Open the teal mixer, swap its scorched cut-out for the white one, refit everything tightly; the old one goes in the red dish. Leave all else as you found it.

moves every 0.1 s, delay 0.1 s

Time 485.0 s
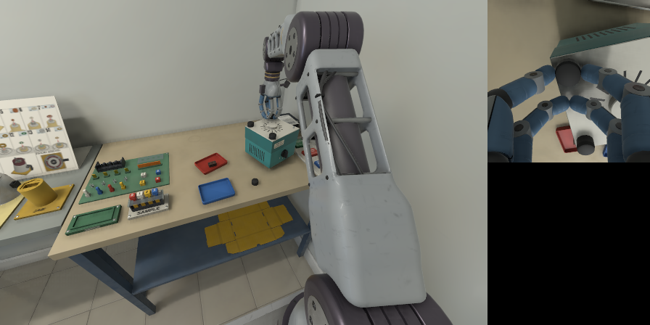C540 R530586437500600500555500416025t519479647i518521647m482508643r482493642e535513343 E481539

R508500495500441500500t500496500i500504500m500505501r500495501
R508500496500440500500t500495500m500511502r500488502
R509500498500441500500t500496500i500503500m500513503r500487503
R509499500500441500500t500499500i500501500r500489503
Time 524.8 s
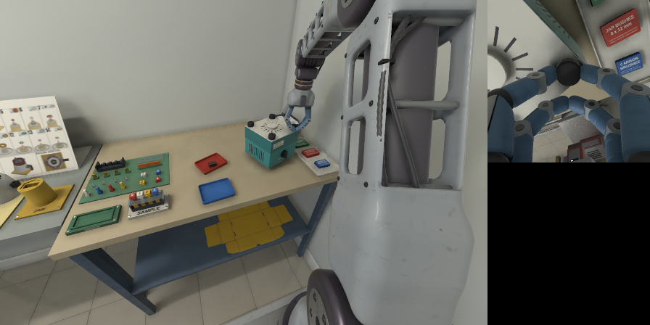C540 R553586410500600500600500491021t518482646i518519646m482505642r482494642e545491320 E481539

R499500500500507500500
R498500500500512500500
R498500500500509500500
hold
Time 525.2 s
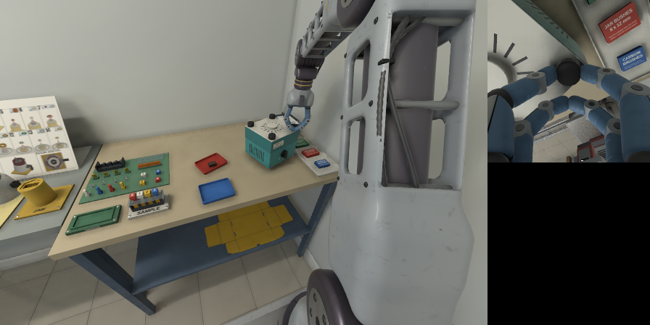C540 R552586410500600500598500481021t518482646i518519646m482505642r482494642e545491320 E481539

R500500500i499474489r500512494
hold
Rt501514495i500480493m500491496r500509496
Rt500505499i500493498m500497499r500503499
Rt500499500i500500499m500501500r500499500
Ri500500499
Ri500500499
Rt500499500i500501500m500501500r500499500
Rt500497500i500502500m500503500r500497500
Rt500493499i500506500m500511501r500490501
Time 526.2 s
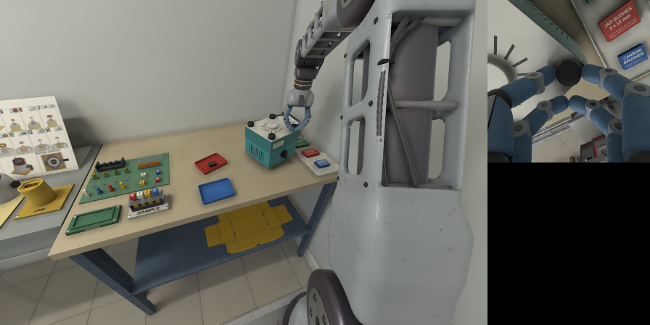C540 R552586410500600500598500479026t518479647i518521646m482507643r482492643e545491320 E481539

Rt501491500i500508500m500517503r500484503
Rt501495500i500505500m500516503r500485503
Rt500501500i500500501m500509502r500491502
R500493500t500499500i500501500m500507501r500493501
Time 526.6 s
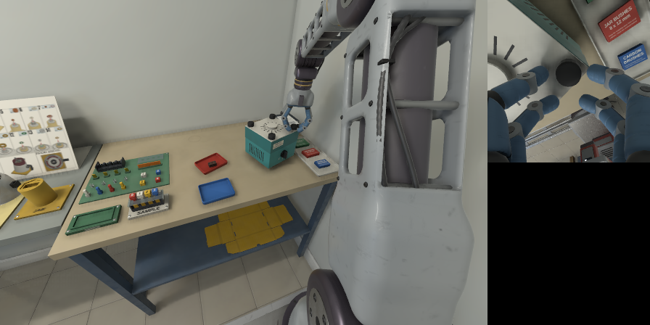C540 R552586410500600500598500479041t518471646i518528647m482522645r482478645e545491320 E481539

R500483500t500495500i500505500m500508501r500492501
R498467494t500491501i500509500m500511501r500489501
R495453485t500490500i500511499m500512500r500488500
R490447470t500489500i500512500m500512500r500488500
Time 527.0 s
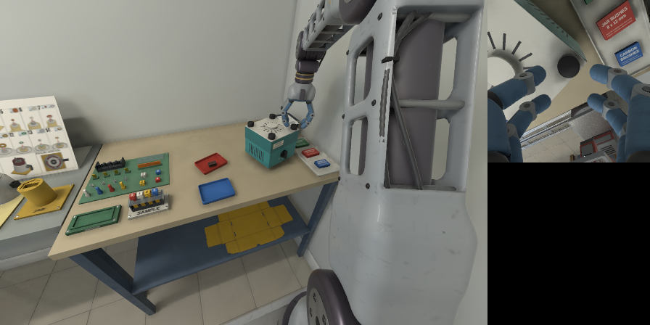C540 R552579409500600500598500479049t518467647i518532647m482531647r482469647e544489317 E481539

R485453457t500489500i500512500m500512500r500488500
R483467447t500492500i500509500m500509500r500491500
R482484443m500506500r500494500
R481496443t500498500
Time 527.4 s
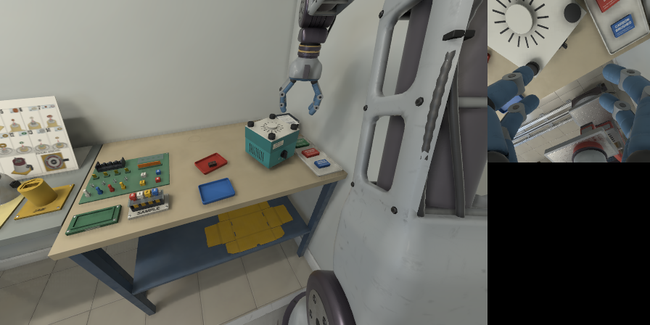C540 R546559392500600501598500479075t518454647i518545647m482545647r482455647e542479298 E481539

R482500446499500500500
R486500457
R491500472
R495501486
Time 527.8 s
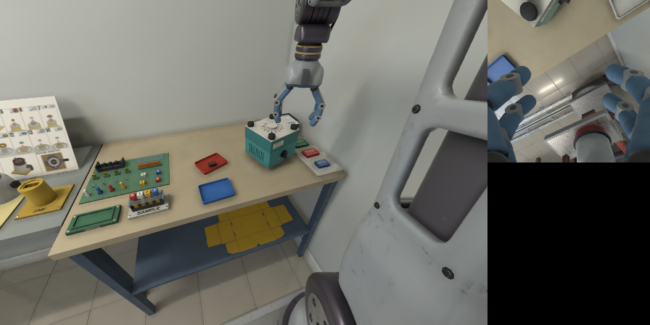C540 R539558370500600501598500479079t518452647i518547647m482548647r482452647e539473277 E481539

hold
R500500500
hold
hold
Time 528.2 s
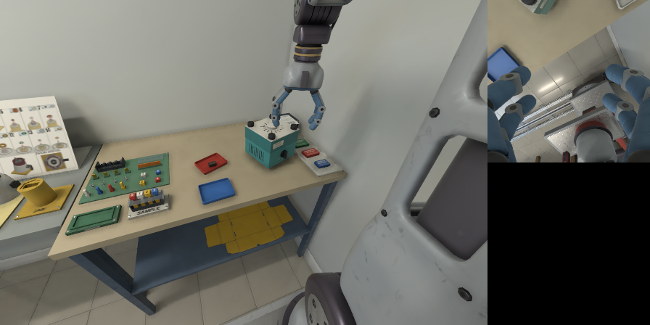C540 R537558366500600500598500479079t518452647i518547647m482548647r482452647e539472273 E481539

hold
hold
hold
hold
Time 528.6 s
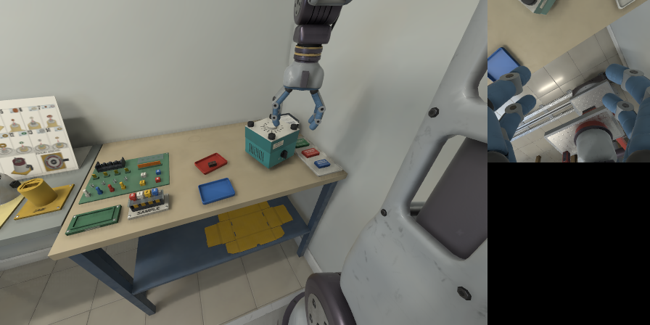C540 R537558366500600500598500479079t518452647i518547647m482548647r482452647e539472273 E481539

hold
hold
hold
hold
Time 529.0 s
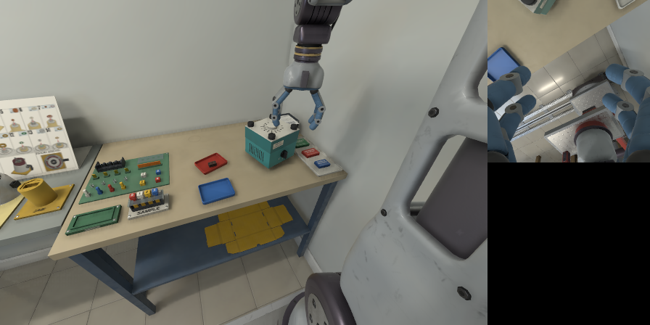C540 R537558366500600500598500479079t518452647i518547647m482548647r482452647e539472273 E481539

done
